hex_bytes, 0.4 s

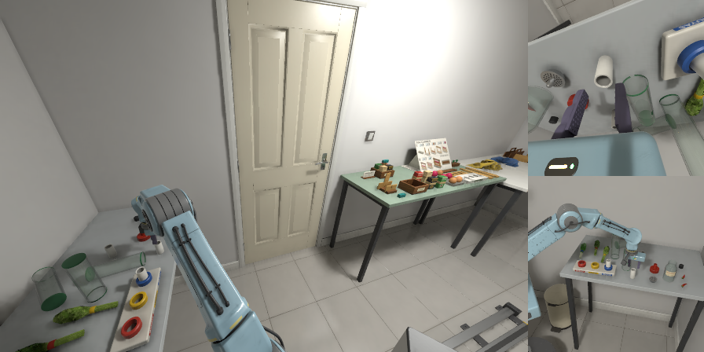R -476 588 570, -9 100 -2, 22 0 -97, 42. Base. Camera 1541, 0 43 90, 100 0 0

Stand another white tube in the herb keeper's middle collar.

8027D69DA800800800671800800800
